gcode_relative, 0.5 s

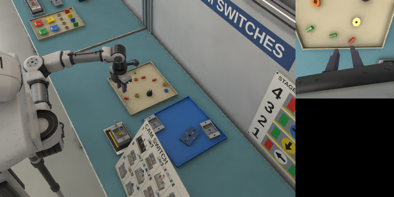R 606 284 72, -1 0 -100, 37 -93 0, 30. Base. Camera 402 -658 1153, 22 60 -77, 94 -34 0

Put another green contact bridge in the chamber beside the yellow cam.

G91 G1 X10.5 Y31.2 Z-19.0 A0.0 B-0.1 C1.6 S29.9
